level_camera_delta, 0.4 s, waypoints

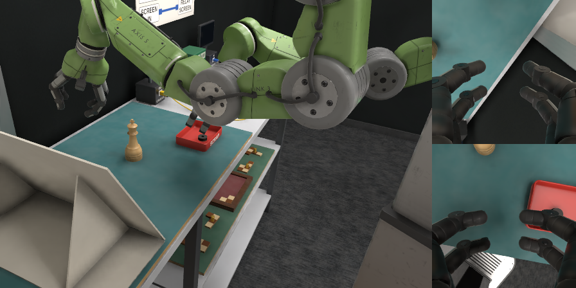R -16 430 842, -37 92 7, 19 0 98, 34, tips 18 -25 131, 18 25 131, -18 25 131, -18 -25 130. L -304 370 792, -36 91 22, -93 -33 -16, 44, tips 19 30 147, 18 -30 146, -18 -30 147, -18 30 147. Base. Camera 1352, 4 50 87, 100 -7 0

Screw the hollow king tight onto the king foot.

done
